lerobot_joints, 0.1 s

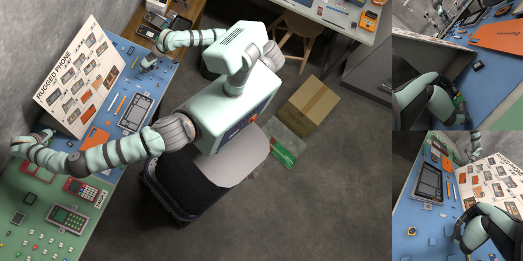R joints 44 29 -52 100 77 -72 7, 414 8 862, 0 0 -100, 25 97 0, 0, tips 14 35 88, 16 43 90, 6 37 53. L joints 35 70 -58 50 -61 73 53, 419 513 802, 0 0 -100, -40 92 0, 11, tips 15 -22 91, 15 -55 91, 5 -36 60. Torso joints 296. Base. Camera -190 596 2297, 16 -37 -92, -66 -73 17
{"right_j1.pos": 44.0, "right_j2.pos": 29.2, "right_j3.pos": -52.5, "right_j4.pos": 99.8, "right_j5.pos": 77.4, "right_j6.pos": -72.2, "right_j7.pos": 6.7, "right_grip.pos": 0, "right_thumb_x.pos": 14.3, "right_thumb_y.pos": 35.4, "right_thumb_z.pos": 87.9, "right_index_x.pos": 16.2, "right_index_y.pos": 43.1, "right_index_z.pos": 89.6, "right_middle_x.pos": 5.6, "right_middle_y.pos": 37.4, "right_middle_z.pos": 52.8, "left_j1.pos": 34.8, "left_j2.pos": 70.4, "left_j3.pos": -58.5, "left_j4.pos": 50.2, "left_j5.pos": -61.4, "left_j6.pos": 73.4, "left_j7.pos": 53.0, "left_grip.pos": 13, "left_thumb_x.pos": 14.5, "left_thumb_y.pos": -22.4, "left_thumb_z.pos": 90.6, "left_index_x.pos": 14.8, "left_index_y.pos": -54.6, "left_index_z.pos": 91.3, "left_middle_x.pos": 5.3, "left_middle_y.pos": -36.4, "left_middle_z.pos": 59.9, "t1.pos": 296.2, "forward.pos": 0.0, "left.pos": 0.0, "turn_left.pos": 0.0}

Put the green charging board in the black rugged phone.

{"right_j1.pos": 43.9, "right_j2.pos": 29.2, "right_j3.pos": -52.5, "right_j4.pos": 99.9, "right_j5.pos": 77.3, "right_j6.pos": -72.2, "right_j7.pos": 6.7, "right_grip.pos": 0, "right_thumb_x.pos": 14.8, "right_thumb_y.pos": 35.9, "right_thumb_z.pos": 86.9, "right_index_x.pos": 17.7, "right_index_y.pos": 42.6, "right_index_z.pos": 89.1, "right_middle_x.pos": 5.6, "right_middle_y.pos": 37.3, "right_middle_z.pos": 51.4, "left_j1.pos": 33.3, "left_j2.pos": 74.2, "left_j3.pos": -57.7, "left_j4.pos": 56.2, "left_j5.pos": -60.6, "left_j6.pos": 71.9, "left_j7.pos": 55.7, "left_grip.pos": 0, "left_thumb_x.pos": 14.4, "left_thumb_y.pos": -26.7, "left_thumb_z.pos": 88.7, "left_index_x.pos": 15.0, "left_index_y.pos": -50.0, "left_index_z.pos": 89.6, "left_middle_x.pos": 5.3, "left_middle_y.pos": -36.4, "left_middle_z.pos": 58.0, "t1.pos": 296.2, "forward.pos": 0.1, "left.pos": 0.1, "turn_left.pos": 0.0}
